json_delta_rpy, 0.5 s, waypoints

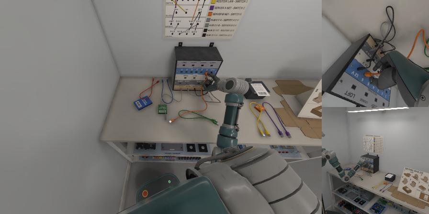R 520 -501 172, 100 -9 -1, -1 0 -100, 9, tips 15 30 124, 16 64 125, 6 44 74, -10 40 67, -21 39 59. Base. Camera 119 -32 633, 53 -21 -82, -37 -93 0

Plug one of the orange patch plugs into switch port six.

{"arm": {"position": {"x": 2.8, "y": -1.1, "z": 0.8}, "rotation": {"roll": 0.0, "pitch": -0.1, "yaw": -0.1}, "grip": 0.03, "thumb": {"thumb_x": 0.0, "thumb_y": 5.0, "thumb_z": 0.0}, "index": {"index_x": 0.0, "index_y": -4.0, "index_z": 0.0}, "middle": {"middle_x": -0.1, "middle_y": 0.1, "middle_z": 0.2}, "ring": {"ring_x": 0.0, "ring_y": 0.0, "ring_z": -0.1}, "little": {"little_x": 0.3, "little_y": 0.0, "little_z": 0.0}}, "base": {"forward": 0.0, "left": 0.1, "turn_left": 0.0}}
